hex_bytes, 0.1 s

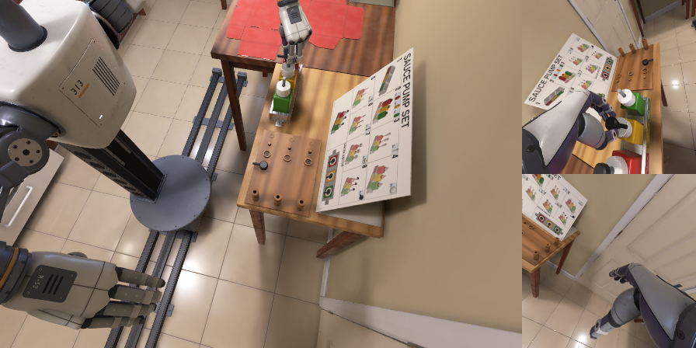R -231 432 13, 0 100 0, 97 0 -23, 96, tips 15 -12 123, 21 106 124, 4 106 125, -13 107 122, -28 104 102. L 67 597 653, -1 100 0, -40 0 92, 19, tips 14 -28 124, 24 -62 125, 5 -63 124, -10 -43 56, -22 -42 51. Base. Camera 1626, -3 92 40, 100 3 0

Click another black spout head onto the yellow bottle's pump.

8008008008008008000008008008008008008008008008008008008008008008008028097C5800800800F53800800800800800800800800800800800800800800800800800800
